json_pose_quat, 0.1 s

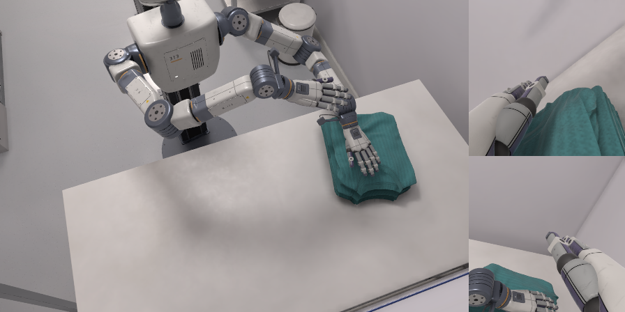R 544 263 383, -2 39 -92, 55 77 31, 30, tips 55 104 74, 27 144 97, 5 154 102, -18 145 97, -40 123 85. L 690 401 69, 43 -6 -90, -89 13 -43, 30, tips 56 -104 75, 27 -144 97, 4 -153 102, -18 -145 97, -40 -123 85. Base. Camera 1057 -245 1333, -43 18 -89, 46 89 -4
{"right": {"position": [0.544, 0.263, 0.383], "rotation": [0.068, -0.282, -0.939, -0.186], "gripper": 0.030, "thumb": [0.055, 0.104, 0.074], "index": [0.027, 0.144, 0.097], "middle": [0.005, 0.154, 0.102], "ring": [-0.018, 0.145, 0.097], "little": [-0.040, 0.123, 0.085]}, "left": {"position": [0.690, 0.401, 0.069], "rotation": [0.145, -0.636, 0.739, -0.168], "gripper": 0.030, "thumb": [0.056, -0.104, 0.075], "index": [0.027, -0.144, 0.097], "middle": [0.004, -0.153, 0.102], "ring": [-0.018, -0.145, 0.097], "little": [-0.040, -0.123, 0.085]}, "base": [0.000, 0.000, 0.000]}

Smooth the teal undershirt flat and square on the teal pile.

{"right": {"position": [0.545, 0.263, 0.383], "gripper": 0.029, "thumb": [0.056, 0.104, 0.074], "index": [0.026, 0.143, 0.097], "middle": [0.005, 0.153, 0.102]}, "left": {"position": [0.703, 0.429, 0.072], "rotation": [0.144, -0.653, 0.726, -0.158], "thumb": [0.055, -0.104, 0.075], "middle": [0.004, -0.152, 0.103]}}
